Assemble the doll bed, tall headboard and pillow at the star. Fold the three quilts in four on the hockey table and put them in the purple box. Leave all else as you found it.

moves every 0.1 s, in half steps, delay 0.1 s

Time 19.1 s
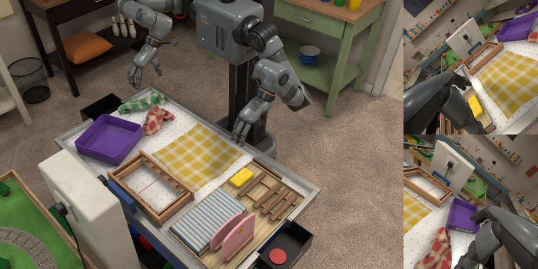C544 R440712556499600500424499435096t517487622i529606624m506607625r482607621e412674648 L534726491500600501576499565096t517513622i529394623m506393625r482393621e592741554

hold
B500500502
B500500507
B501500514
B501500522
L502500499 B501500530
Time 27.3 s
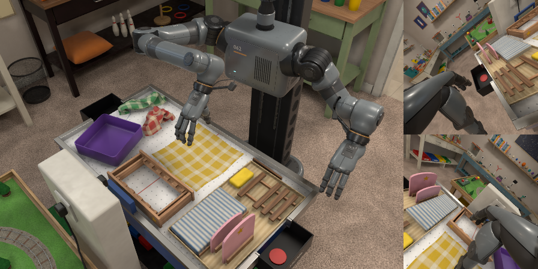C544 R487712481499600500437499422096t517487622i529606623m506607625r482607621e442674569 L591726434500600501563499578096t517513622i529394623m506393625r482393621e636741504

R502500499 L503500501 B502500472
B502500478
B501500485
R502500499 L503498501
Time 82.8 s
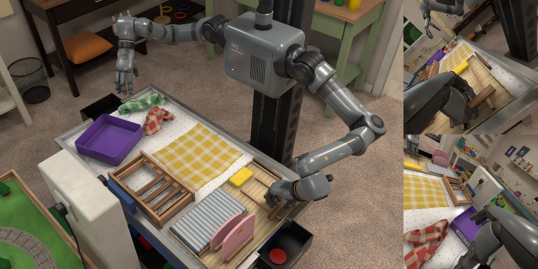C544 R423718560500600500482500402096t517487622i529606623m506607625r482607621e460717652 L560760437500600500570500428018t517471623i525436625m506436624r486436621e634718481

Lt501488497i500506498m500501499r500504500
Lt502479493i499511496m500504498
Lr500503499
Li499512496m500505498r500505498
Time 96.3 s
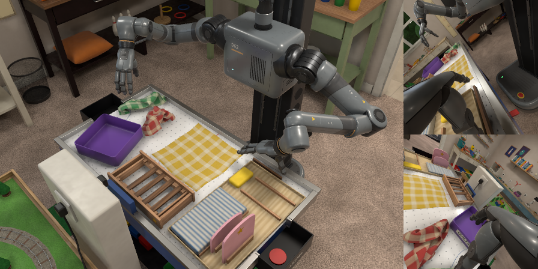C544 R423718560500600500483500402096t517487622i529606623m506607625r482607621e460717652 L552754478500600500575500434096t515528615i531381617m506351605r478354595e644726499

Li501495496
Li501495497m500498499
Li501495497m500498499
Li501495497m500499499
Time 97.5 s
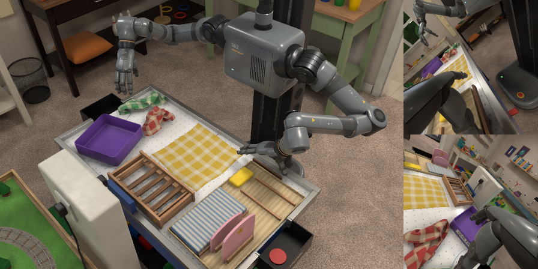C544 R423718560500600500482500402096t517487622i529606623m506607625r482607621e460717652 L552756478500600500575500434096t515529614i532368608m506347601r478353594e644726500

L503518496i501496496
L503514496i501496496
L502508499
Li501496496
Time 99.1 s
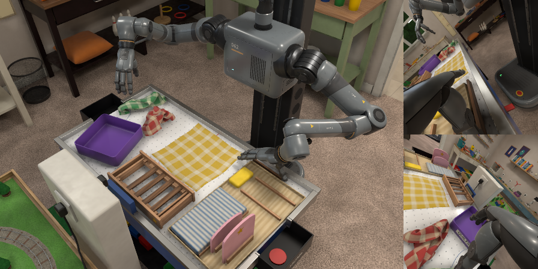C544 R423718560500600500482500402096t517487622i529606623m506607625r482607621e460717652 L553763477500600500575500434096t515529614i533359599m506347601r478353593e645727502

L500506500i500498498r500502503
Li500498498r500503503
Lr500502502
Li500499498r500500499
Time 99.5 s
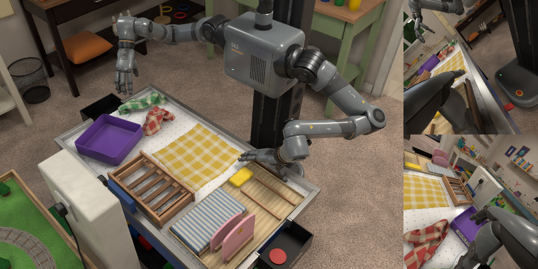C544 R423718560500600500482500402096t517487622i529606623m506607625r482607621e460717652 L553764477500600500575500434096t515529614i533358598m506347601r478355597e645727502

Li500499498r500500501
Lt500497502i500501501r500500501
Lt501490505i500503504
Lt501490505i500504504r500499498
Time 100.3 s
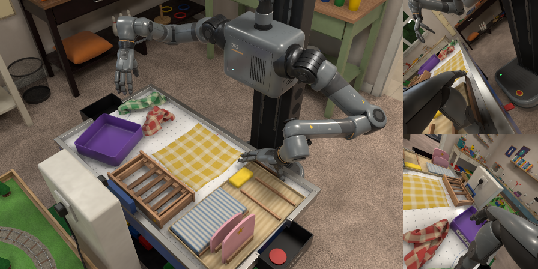C544 R423718560500600500482500402096t517487622i529606623m506607625r482607621e460717652 L553764477500600500575500434096t517518620i532364604m506347601r478356598e645727502

hold
Lr500499498
Lt500499501
hold
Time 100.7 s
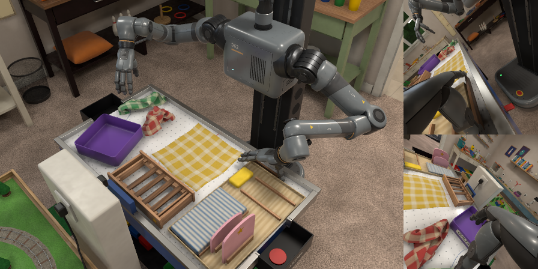C544 R423718560500600500482500402096t517487622i529606623m506607625r482607621e460717652 L553764477500600500575501434096t517519620i532365605m506347601r478355597e645727502

Lr500498498
Lr500498498
Lt499500500
Lr500499498
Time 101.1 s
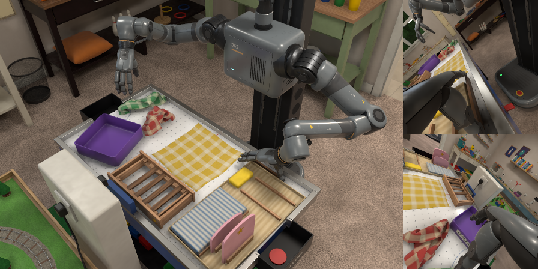C544 R423718560500600500483500402096t517487622i529606623m506607625r482607621e460717652 L553764477500600500575501434096t517518620i532365605m506347601r478355596e645727502

hold
hold
Lr500498498
Lr500498498
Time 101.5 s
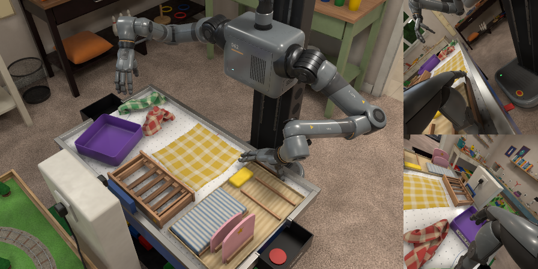C544 R423718560500600500482500402096t517487622i529606623m506607625r482607621e460717652 L553764477500600500575501434096t516519619i532365605m506347601r478356598e645727502

Lt501500500
Lr500499498
Lt500505498i500497497
Lt499509495i500498498
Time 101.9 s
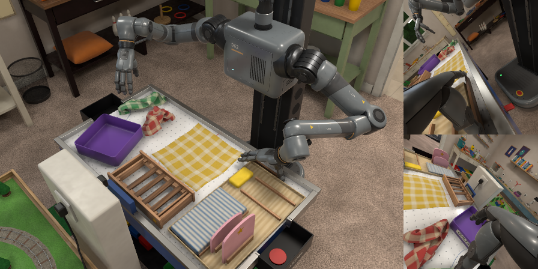C544 R423718560500600500482500402096t517487622i529606623m506607625r482607621e460717652 L553764477500600500575501434096t516519619i532364604m506347601r478356598e645727502

Lr500498498
Li500498498r500498498
Lt499504498
Lt499504498r500499498
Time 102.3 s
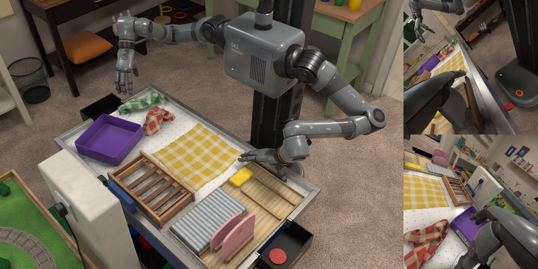C544 R423718560500600500482500402096t517487622i529606623m506607625r482607621e460717652 L553764477500600500575500434096t515528615i533362602m506347601r478355596e645727502

Li500498498
Lt500502499
Lr500498498
Li500499498r500498498
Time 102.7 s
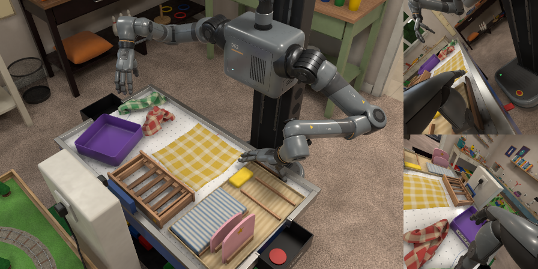C544 R423718560500600500482500402096t517487622i529606623m506607625r482607621e460717652 L553764477500600500575500434096t515528615i533360600m506347601r478356598e645727502

hold
Li500498498r500499498
Li500498498
hold
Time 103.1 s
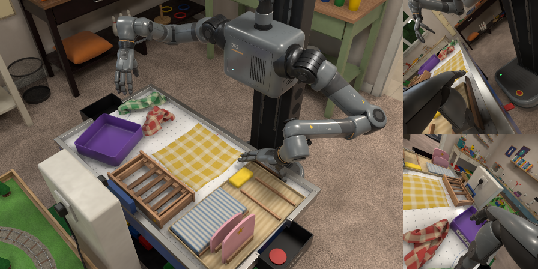C544 R423718560500600500482500402096t517487622i529606623m506607625r482607621e460717652 L553764477500600500575500434096t515527615i533360600m506347601r478355597e645727502

L498500501i500499498r500498498
L497500504i500499498r500498498
L496502505
L495502507i500498498r500499498
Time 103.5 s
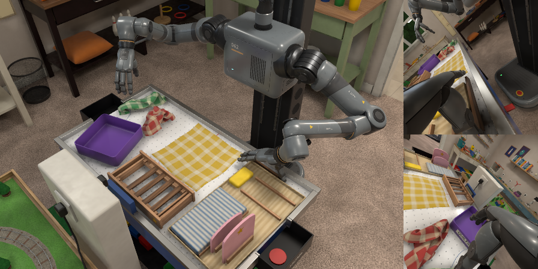C544 R423718560500600500482500402096t517487622i529606623m506607625r482607621e460717652 L553764478500600500575500434096t515527615i533360600m506347601r478355596e645727502

L493502508i500498498
L495500507
L496500505i500499498r500498498
L496500505i500499498r500498498
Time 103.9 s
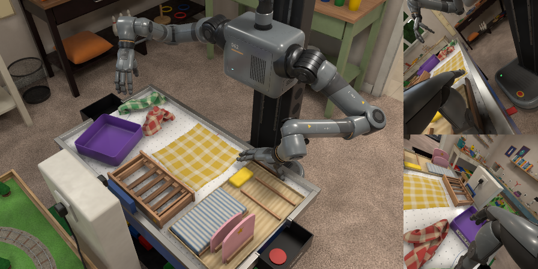C544 R423718560500600500482500402096t517487622i529606623m506607625r482607621e460717652 L551765479500600500575500434096t515527615i533359599m506347601r478356598e645728502

hold
Li500498498r500499498
Li500498498
hold
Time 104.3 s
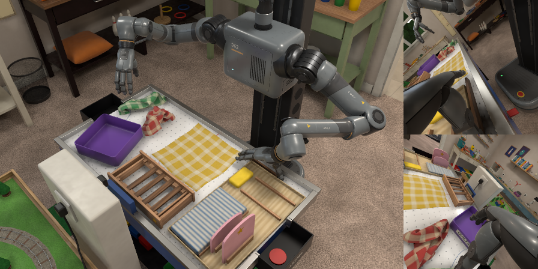C544 R423718560500600500483500402096t517487622i529606623m506607625r482607621e460717652 L551765480500600500575500434096t515527615i533359599m506347601r478356598e644728501

Li500501501r500498498
Li500504504r500498498
Li500502502
Li500502502r500499498
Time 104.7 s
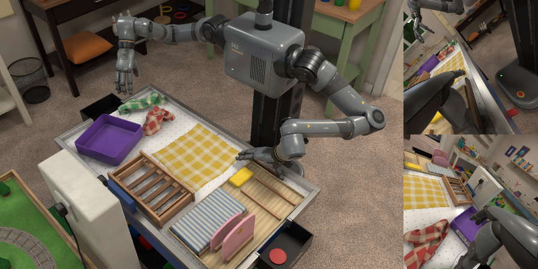C544 R423718560500600500483500402096t517487622i529606623m506607625r482607621e460717652 L551765480500600500575500434096t515527615i533361601m506347601r478355596e644728501

Li500502502
hold
Lr500498498
Li500502502r500498498
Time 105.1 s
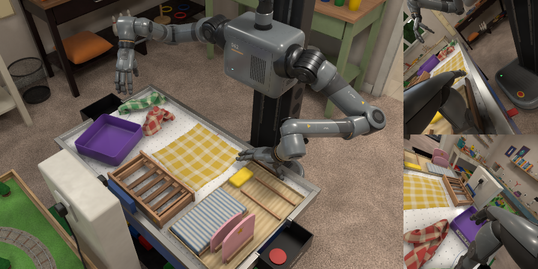C544 R423718560500600500482500402096t517487622i529606623m506607625r482607621e460717652 L551765480500600500575500434096t515527615i533363603m506347601r478356598e644728501

hold
Lr500499498
Li500502502
hold
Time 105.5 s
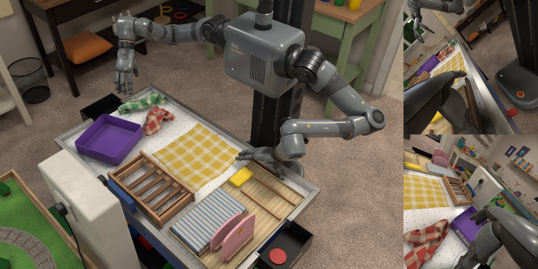C544 R423718560500600500482500402096t517487622i529606623m506607625r482607621e460717652 L551765480500600500575500434096t515527615i532365605m506347601r478355597e644728501

Lr500498498
Li500502502r500498498
hold
Lr500499498
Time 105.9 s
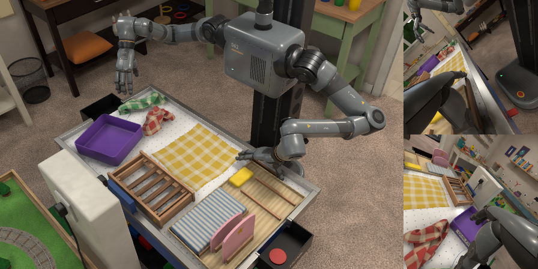C544 R423718560500600500482500402096t517487622i529606623m506607625r482607621e460717652 L551765480500600500575500434096t515527615i532367607m506347601r478355596e644728501

Li500503502
Li500503503
Li500502502r500498498
Lt500504497r500498498
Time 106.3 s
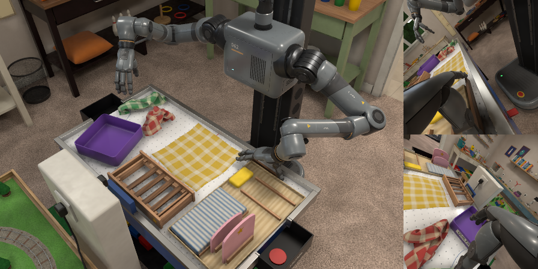C544 R423718560500600500482500402096t517487622i529606623m506607625r482607621e460717652 L551765480500600500575500434096t515528615i532369609m506347601r478356598e644728501

hold
Lr500499498
Lt500500501i500501501
Lt500499501
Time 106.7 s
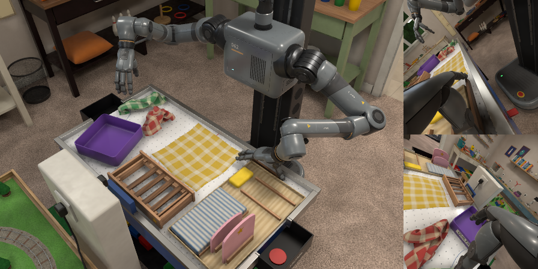C544 R423718560500600500482500402096t517487622i529606623m506607625r482607621e460717652 L551765480500600500575500434096t515531612i532370610m506347601r478355597e644728502

Lt500501499r500498498
L500502500t500502499r500498498
Lt500501499
Lr500499498
hold
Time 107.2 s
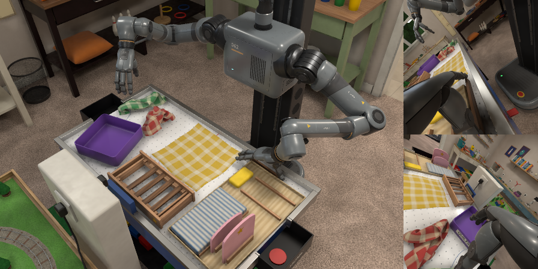C544 R423718560500600500483500402096t517487622i529606623m506607625r482607621e460717652 L551765480500600500575500434096t515530613i532370610m506347601r478355596e644728501

L500498500t500501500
L500496500t500501499r500498498
L500494500r500498498
L500490500t500502499
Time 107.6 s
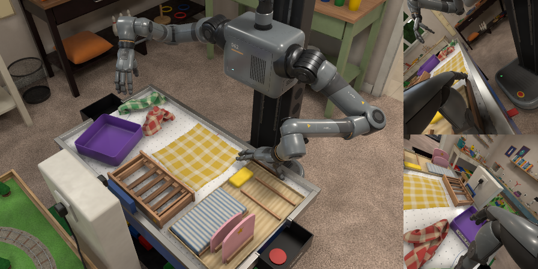C544 R423718560500600500482500402096t517487622i529606623m506607625r482607621e460717652 L551764480500600500575500434096t515529614i532370610m506347601r478356598e644728501

L500486500t500501500r500499498
L500484500t499500500
Lt499500500
Lr500498498
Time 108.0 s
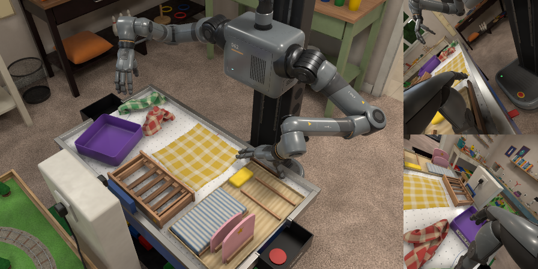C544 R423718560500600500482500402096t517487622i529606623m506607625r482607621e460717652 L551762480500600500575500434096t515529614i532371610m506347601r478356597e644727501

L500500500r500496495
L500502500
L500504500499500498500t500501499r500499499
L500506500496500497500
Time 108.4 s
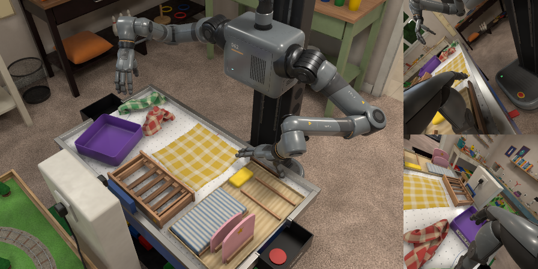C544 R423718560500600500482500402096t517487622i529606623m506607625r482607621e460717652 L551761480500600500575500434096t515528614i532371610m506347601r478353594e644727501

L500508500496500497500
L501508502
L500506500499500498500
L500504500
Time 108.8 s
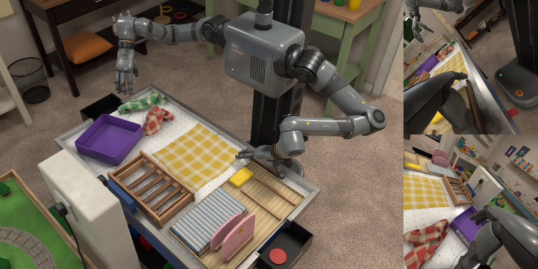C544 R423718560500600500482500402096t517487622i529606623m506607625r482607621e460717652 L551763480502600498575498434096t515529613i532371610m506347601r478353595e644727501

L500502500497500499500
hold
L501500502500500500500
Lt501495503i500503502
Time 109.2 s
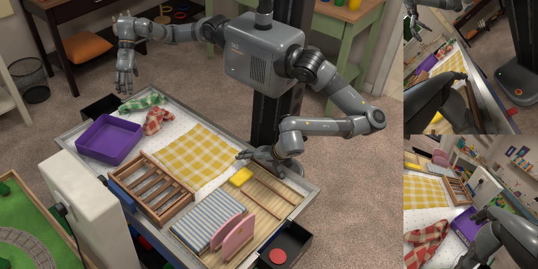C544 R423718560500600500482500402096t517487622i529606623m506607625r482607621e460717652 L551764480502600497575496434096t515529613i532371610m506347601r478353595e645727500

Lt502486507i499509506
Lt502485508i499512507
Lt503476510i499512507
Lt504472510
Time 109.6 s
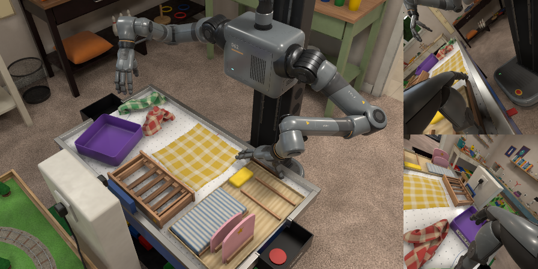C544 R423718560500600500483500402096t517487622i529606623m506607625r482607621e460717652 L551763480502600497575496434096t515525616i531374612m506347601r478353595e645727500

Lt504468510i499512507
Lt504468509
Lt503475507
Lt502486503i499513508
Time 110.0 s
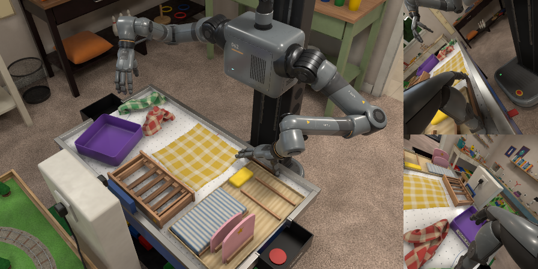C544 R423718560500600500483500402096t517487622i529606623m506607625r482607621e460717652 L551762480501600498575498434096t518502625i531373612m506347601r478353595e644727500

L501510497
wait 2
Lt500503499i499505503
Lt498513496i501495496
Lt497524491
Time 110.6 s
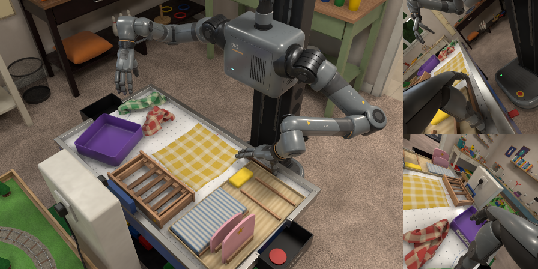C544 R423718560500600500482500402096t517487622i529606623m506607625r482607621e460717652 L551762480501600499575499434096t519498626i531373612m506347601r478353595e644727501

Lt497522492i501496496
Lt499509497i501496496
Lt500498501i501496496
Lt501494503i501495495
